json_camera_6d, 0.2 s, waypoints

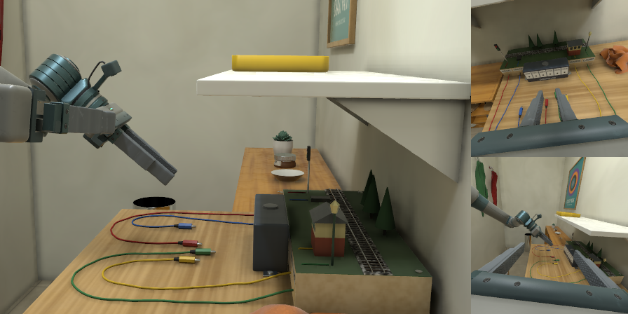R -211 -45 610, 19 -2 98, 98 9 -19, 128. L -125 31 985, 75 65 11, -2 19 -98, 32. Camera 1135, 1 -98 -18
{"right": {"position": [-0.211, -0.045, 0.610], "rotation": [0.086, -0.995, -0.042, 0.978, 0.092, -0.188], "gripper": 0.128}, "left": {"position": [-0.125, 0.031, 0.985], "rotation": [0.663, -0.733, -0.153, -0.017, 0.190, -0.982], "gripper": 0.032}}

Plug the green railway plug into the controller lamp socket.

{"right": {"position": [-0.211, -0.045, 0.610], "rotation": [0.085, -0.995, -0.042, 0.978, 0.091, -0.188], "gripper": 0.128}, "left": {"position": [-0.112, 0.093, 0.976], "rotation": [0.721, -0.681, -0.126, 0.000, 0.181, -0.983], "gripper": 0.032}}
